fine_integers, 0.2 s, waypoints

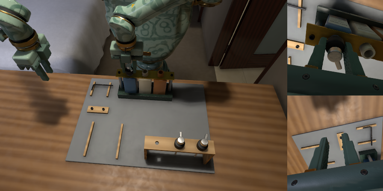R 497 -277 236, 1 -1 -100, -100 -9 -1, 25. L 367 -28 160, 0 0 -100, -11 99 0, 31. Base. Camera 853 119 695, -57 -11 -82, -17 99 -1
49725,-27694,23619,-23113,21208,-205,2451,36654,-2771,16039,-1730,31354,-1,3094,0,0,0

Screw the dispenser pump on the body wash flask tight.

49763,-27663,23623,-23115,21210,-206,2451,36708,-2783,15994,5347,30950,-3,54,-3,-1,0
